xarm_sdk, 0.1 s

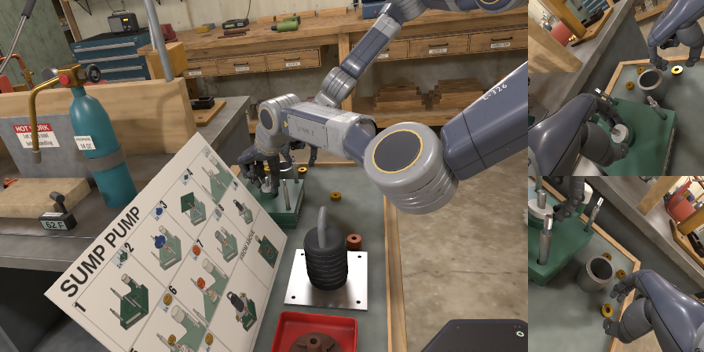R 523 -306 44, 0 0 -100, 99 -11 0, 36, tips 15 21 124, 23 72 125, 6 73 125, -10 40 66, -21 39 60. L 594 -124 87, 0 0 -100, -69 73 0, 34, tips 14 -21 125, 23 -69 126, 6 -71 125, -10 -41 58, -21 -40 52. Base. Camera 441 638 546, 18 -85 -49, -98 -12 -15
right.set_servo_cartesian([522.7, -306.2, 44.1, -179.7, 0.1, 83.7])
right.set_gripper_position(318)
right.move_thumb(15.2, 21.3, 124.0)
right.move_index(23.4, 72.0, 125.4)
right.move_middle(6.1, 72.6, 124.8)
right.move_ring(-9.8, 40.3, 66.0)
right.move_little(-21.3, 39.0, 59.8)
left.set_servo_cartesian([594.1, -124.2, 86.6, 180.0, 0.2, -136.6])
left.set_gripper_position(300)
left.move_thumb(14.1, -21.2, 124.5)
left.move_index(23.2, -69.5, 126.0)
left.move_middle(5.7, -70.6, 125.5)
left.move_ring(-9.9, -41.4, 58.0)
left.move_little(-21.5, -40.2, 51.9)
base.move(0.0, 0.0, 0.0)

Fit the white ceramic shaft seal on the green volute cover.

right.set_servo_cartesian([522.6, -306.2, 44.0, -179.7, 0.1, 83.7])
right.set_gripper_position(316)
right.move_thumb(15.3, 21.2, 124.0)
right.move_index(23.6, 71.3, 124.8)
right.move_middle(6.1, 71.9, 124.4)
right.move_ring(-9.9, 40.6, 65.3)
right.move_little(-20.8, 39.3, 59.2)
left.set_servo_cartesian([594.0, -124.6, 87.8, 180.0, 0.2, -136.6])
left.set_gripper_position(285)
left.move_thumb(14.7, -22.6, 124.5)
left.move_index(23.4, -71.2, 126.0)
left.move_middle(5.7, -70.9, 125.5)
left.move_ring(-9.9, -40.6, 63.9)
left.move_little(-21.3, -39.8, 55.3)
base.move(0.0, 0.1, 0.0)
